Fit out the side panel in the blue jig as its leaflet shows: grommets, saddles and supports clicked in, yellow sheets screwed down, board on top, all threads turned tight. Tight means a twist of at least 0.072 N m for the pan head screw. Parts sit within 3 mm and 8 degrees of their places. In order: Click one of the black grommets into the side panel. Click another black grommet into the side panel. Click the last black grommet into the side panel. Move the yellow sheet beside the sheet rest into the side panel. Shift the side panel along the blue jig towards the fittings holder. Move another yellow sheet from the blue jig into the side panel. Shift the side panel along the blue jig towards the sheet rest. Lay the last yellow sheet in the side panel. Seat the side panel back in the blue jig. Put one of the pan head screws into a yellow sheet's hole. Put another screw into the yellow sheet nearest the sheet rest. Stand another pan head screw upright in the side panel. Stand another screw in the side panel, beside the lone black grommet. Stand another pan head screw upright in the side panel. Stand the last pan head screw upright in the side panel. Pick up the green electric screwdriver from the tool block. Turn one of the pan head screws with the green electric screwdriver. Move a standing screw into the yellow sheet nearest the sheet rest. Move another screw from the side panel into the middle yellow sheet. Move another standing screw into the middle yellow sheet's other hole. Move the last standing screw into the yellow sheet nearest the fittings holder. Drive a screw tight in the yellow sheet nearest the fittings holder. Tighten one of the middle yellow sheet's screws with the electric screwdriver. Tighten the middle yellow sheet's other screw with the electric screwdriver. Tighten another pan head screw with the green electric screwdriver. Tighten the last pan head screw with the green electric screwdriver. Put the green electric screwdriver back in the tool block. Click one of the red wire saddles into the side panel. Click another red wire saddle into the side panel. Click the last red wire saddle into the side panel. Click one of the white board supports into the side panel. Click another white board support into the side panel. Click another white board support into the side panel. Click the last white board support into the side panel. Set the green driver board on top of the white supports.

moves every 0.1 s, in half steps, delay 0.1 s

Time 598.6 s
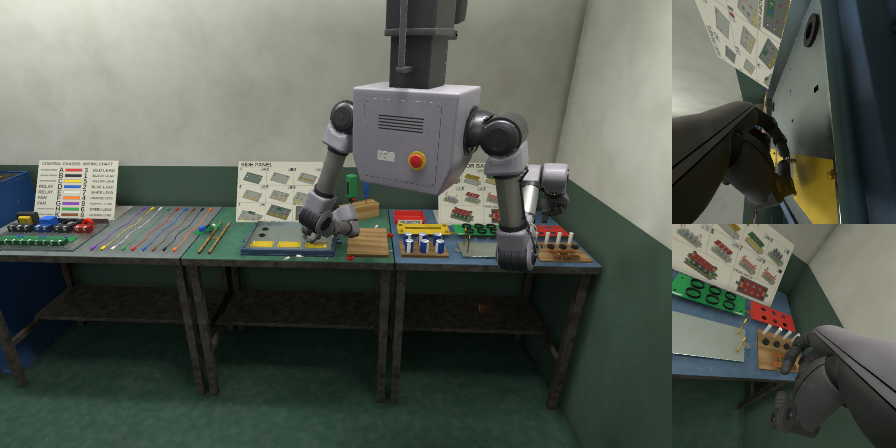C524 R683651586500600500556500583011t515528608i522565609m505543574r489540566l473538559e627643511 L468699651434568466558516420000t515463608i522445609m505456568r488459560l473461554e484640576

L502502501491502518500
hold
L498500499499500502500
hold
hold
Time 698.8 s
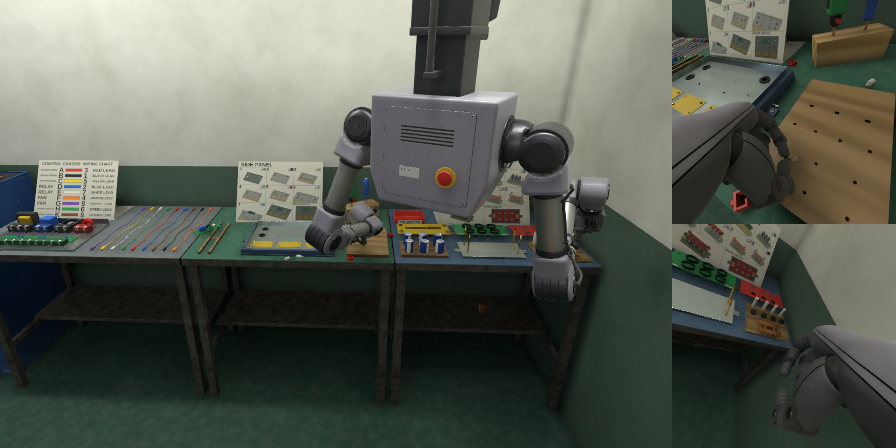C524 R692651550500600500556500583006t515532608i522562610m505543575r489540566l473537560e636643474 L526697640535591520570488430000t516463608i522445609m505456568r488459560l473462555e492640538

L430470531489512526500
L415468540488514532500
L420478537487512534500
L421484535487512534500
L420488537487512534500
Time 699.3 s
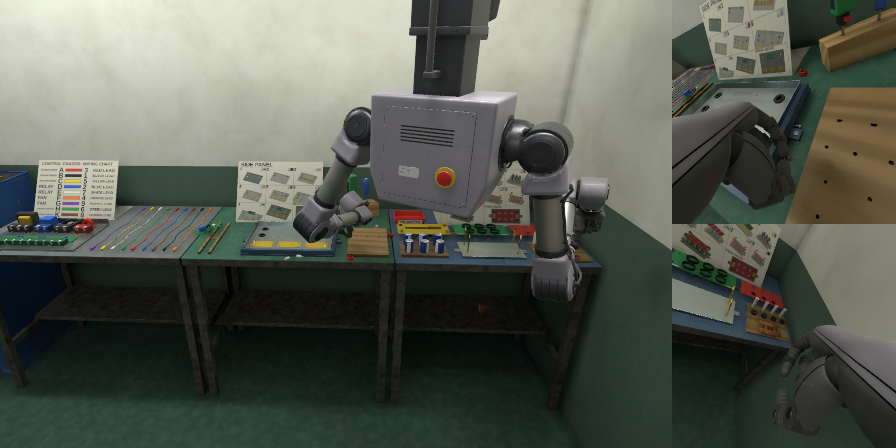C524 R692651550500600500556500583006t515532608i522562610m505543575r489540566l473537560e636643474 L508692647516598509565497424000t516463608i522445609m505456568r488459560l473462555e482634549

L418490536487514534500
L421494535488514532500
L422498536489512532500r500500501
L420502537489512534500
L421508535488512532500
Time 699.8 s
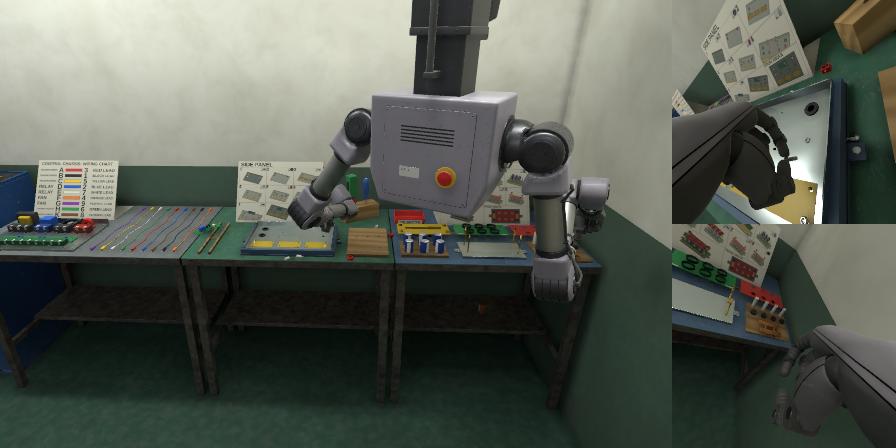C524 R692651550500600500556500583006t515532608i522562610m505543575r489540566l473537560e636643474 L485690656485599497555506417000t516463608i522445609m505456568r488459560l473462555e478629561

L423512534488512532500m500500499r500500499
L435522528490510529500
L453534521494508521500
L477534510497506512500
L493528502
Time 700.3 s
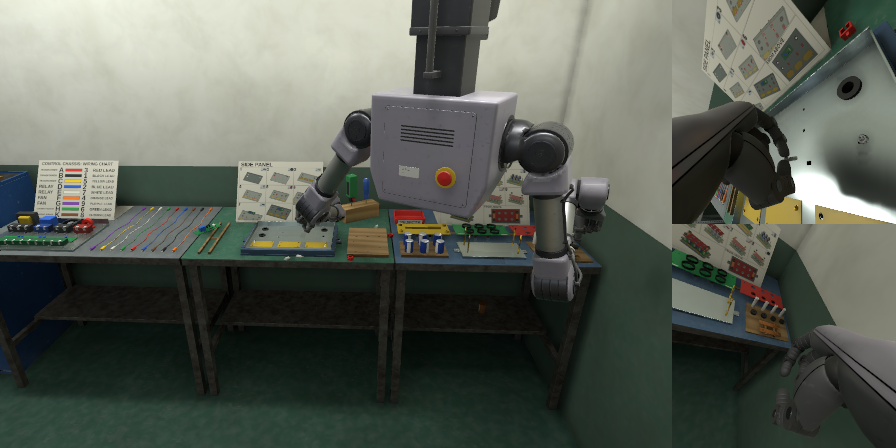C524 R692651550500600500556500583006t515532608i522562610m505543575r489540566l473537560e636643474 L466693664460591490545509411000t516463608i522445609m505456567r488459560l473462555e484629570

L500516500502500501500
hold
hold
hold
L503504497499500502500
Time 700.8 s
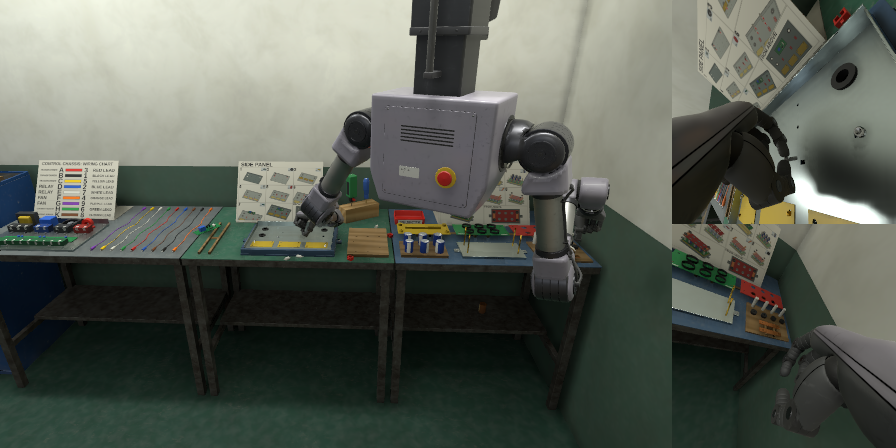C524 R692651550500600500556500583006t515532608i522562610m505543575r489540566l473537560e636643474 L464698665457590490543510410000t516463608i522445609m505456567r488459559l473462555e487630571

L503508495499500504500
L503508495498502506500
L503506497498502506500
L502504499500500508500
L504502501499500510500
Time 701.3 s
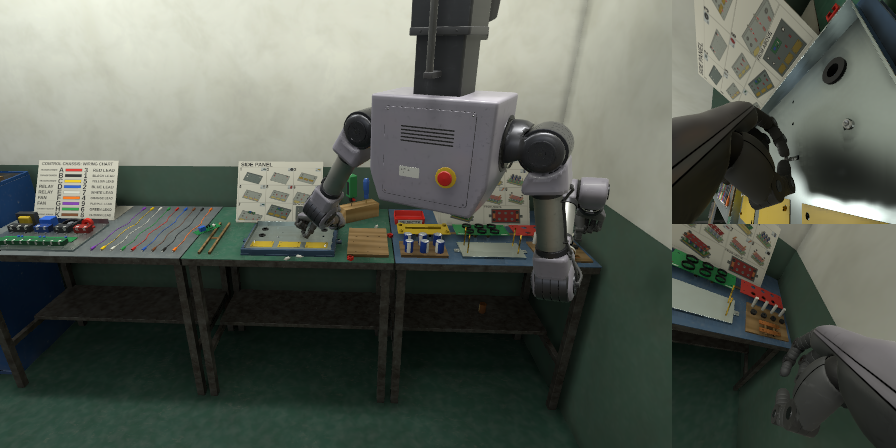C524 R692651550500600500556500583006t515532608i522562610m505543575r489540566l473537560e636643474 L464699664453588489542511410000t516463608i522445609m505456567r488459559l473462555e489631570

L504502501497500512500
L504502501497500512500
L502502501498500508500
hold
hold
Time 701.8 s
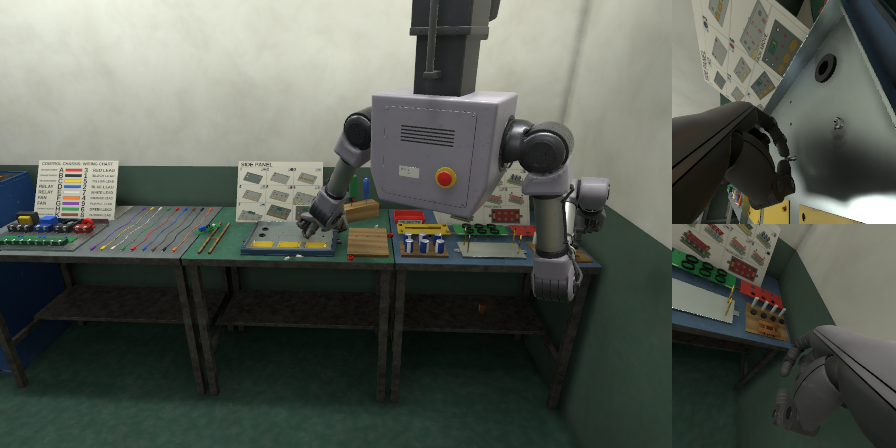C524 R692651550500600500556500583006t515532608i522562610m505543575r489540566l473537560e636643474 L465700664446583487541513410000t516463608i522445609m505456567r488459559l473462555e494632572

hold
L504502501499502512500
L506502502496502522500
L510504503496502524500
L506504502496502522500
L502502501496500514500
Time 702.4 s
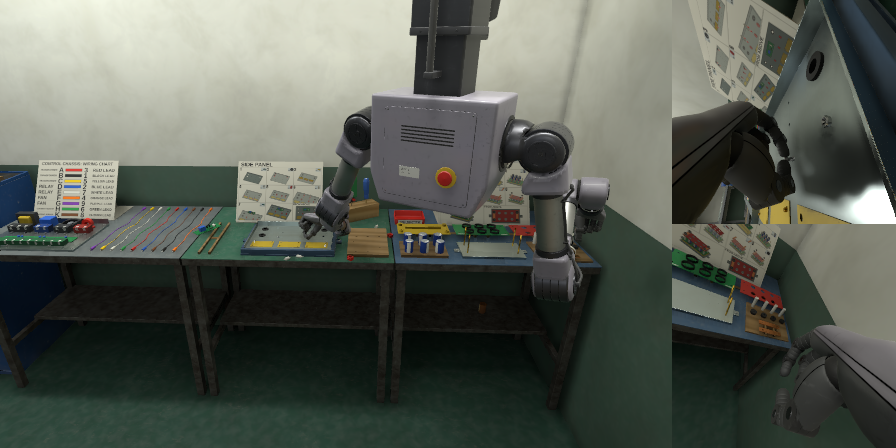C524 R692651550500600500556500583006t515532608i522562610m505543575r489540566l473537560e636643474 L465700664435575487538516409000t516463608i522445609m505456567r488459559l473462555e499633574

hold
hold
hold
Lt500499500m500500501r500500501
Li500501500r500500501
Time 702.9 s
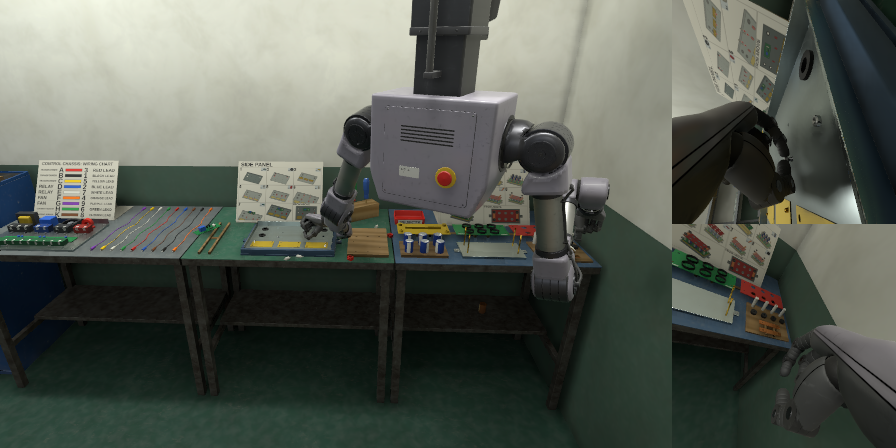C524 R692651550500600500556500583006t515532608i522562610m505543575r489540566l473537560e636643474 L465700664431571485537517409000t516463608i522445609m505456567r488459559l473462555e502633576

Lt500501500i500499500m500500499r500500499
Lm500500499r500500499
Lt500501500i500498500
Lt500504500i500496500m500500503r500500503l500500502
Lt500505500i501495500m500500505r500501505l500501503
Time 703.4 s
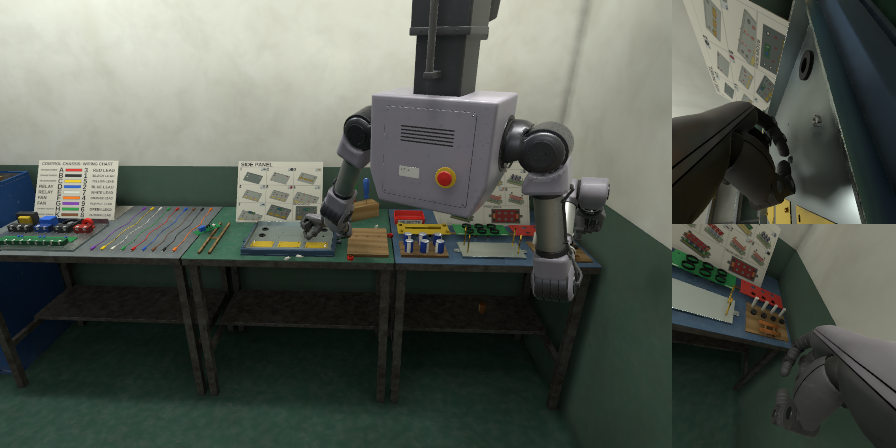C524 R692651550500600500556500583006t515532608i522562610m505543575r489540566l473537560e636643474 L465700664431571485537517409000t516464608i522444609m505456567r488459559l473462555e502633576

Lm500500506r500501505l500501503
Ll500501503
Lr500500502l500500502
Lm500500501
Lm500500501
hold
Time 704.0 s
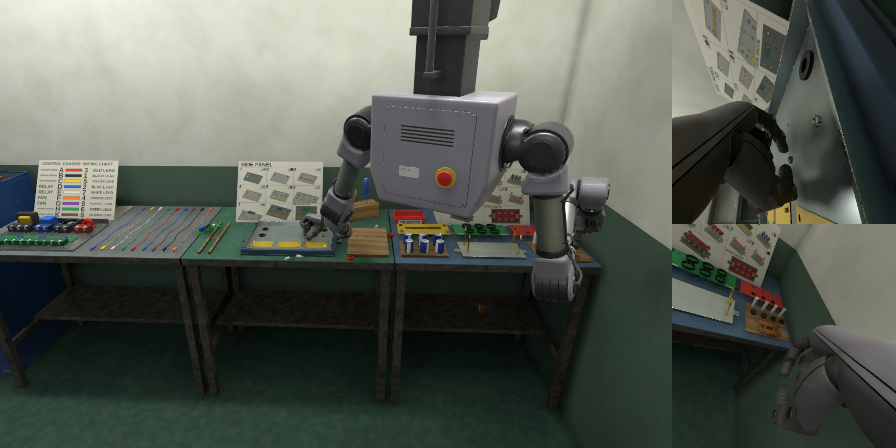C524 R692651550500600500556500583006t515532608i522562610m505543575r489540566l473537560e636643474 L465700664431571485537517409006t516469608i522439609m505457574r489460566l473462559e502633576

L500492500
L500484500501500498500
L496482499506500485500
L493486496510500471500
L489488495511500466500
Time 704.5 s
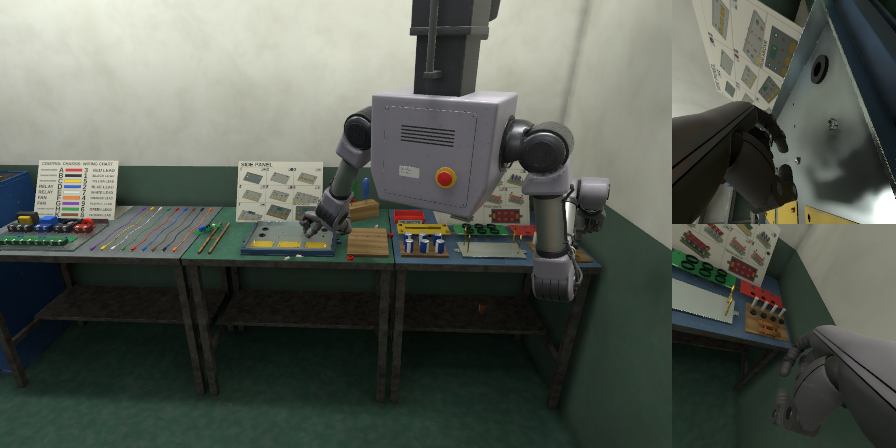C524 R692651550500600500556500583006t515532608i522562610m505543575r489540566l473537560e636643474 L465697664437577488538517409006t516469608i522439609m505457574r489460566l473462560e498633574

L491488496512498464500
L493490496512498464500
L491492496512498464500
L491492496512500464500
L493492496509500465500
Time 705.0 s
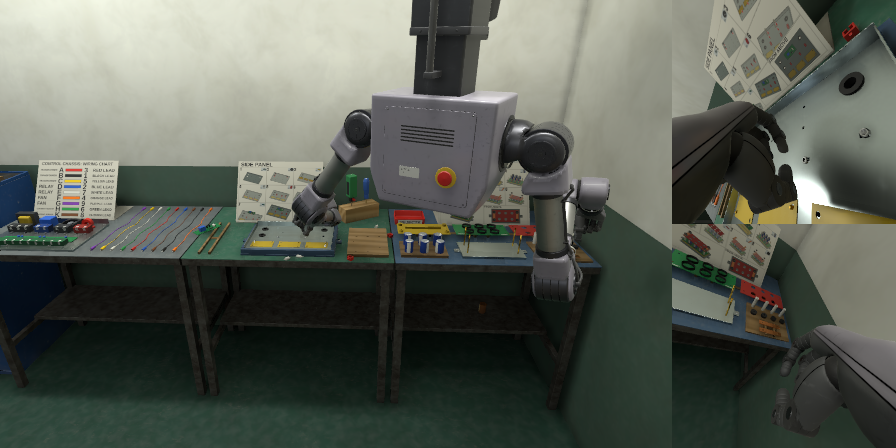C524 R692651550500600500556500583006t515532608i522562610m505543575r489540566l473537560e636643474 L464695663463593496544513411006t516469608i522439609m505457574r489460566l473462560e480628566

L497496497506500479500
hold
hold
hold
hold
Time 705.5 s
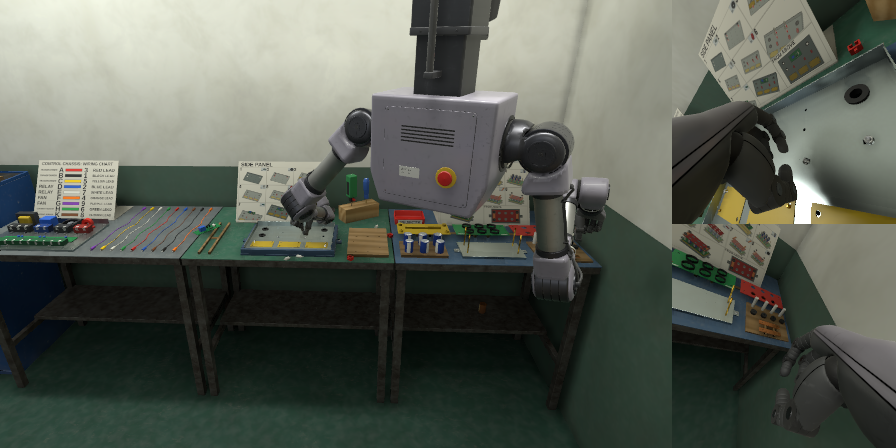C524 R692651550500600500556500583006t515532608i522562610m505543575r489540566l473537560e636643474 L464695663479598500546510412006t516469608i522439609m505457574r489460566l473462560e472623564

hold
L516478496498504499500
L538458489499512498500
L562454483499520496500
L583460476497526495500
